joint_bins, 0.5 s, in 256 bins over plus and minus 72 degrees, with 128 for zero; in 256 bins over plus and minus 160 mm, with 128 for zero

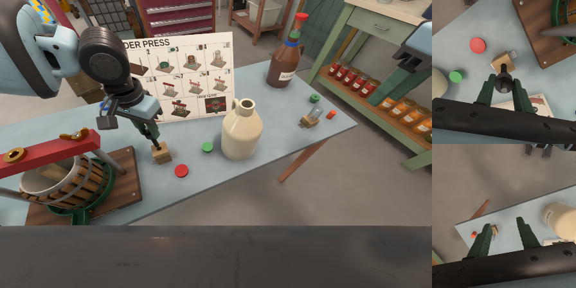R joints 147 64 -94 108 108 -105 28, 452 -347 1050, 0 0 -100, -30 95 0, 46. L joints -32 140 61 113 105 -73 46, 470 191 910, 1 1 -100, 34 94 1, 31. Torso joints 361. Base. Head 0 56. Camera 201 0 1249, 56 0 -83, 0 -100 0

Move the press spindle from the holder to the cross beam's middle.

128 128 128 128 128 128 128 107 149 125 130 117 149 110 177 1 128 128 128 128 128 128
